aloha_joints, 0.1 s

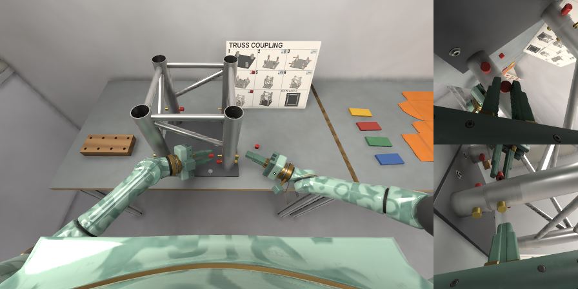R joints 35 47 -84 84 21 47 89, 424 -121 92, 50 87 0, 0 1 100, 0. L joints 8 26 -36 101 82 -35 78, 419 31 96, 45 -82 -35, 64 2 77, 17. Torso joints 392. Base. Head 0 57. Camera 118 0 636, 54 0 -84, 0 -100 0
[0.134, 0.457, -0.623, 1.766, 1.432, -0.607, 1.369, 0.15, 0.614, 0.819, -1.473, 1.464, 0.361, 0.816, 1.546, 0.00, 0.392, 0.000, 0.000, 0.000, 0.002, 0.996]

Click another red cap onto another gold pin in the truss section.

[0.143, 0.441, -0.635, 1.755, 1.409, -0.615, 1.380, 0.00, 0.596, 0.801, -1.456, 1.479, 0.386, 0.782, 1.524, 0.00, 0.392, 0.000, 0.000, 0.000, 0.002, 0.995]
